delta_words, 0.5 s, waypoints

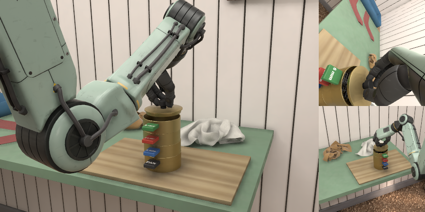R 8 195 820, 26 89 38, -73 -8 68, 17, tips 20 38 149, 27 76 151, 5 72 149, -16 69 145. Camera 397, -1 25 97, 100 2 0

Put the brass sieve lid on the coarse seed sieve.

R left 6 near 1 tipaway 0 close 15t503511497i499489497m500500500r500500500
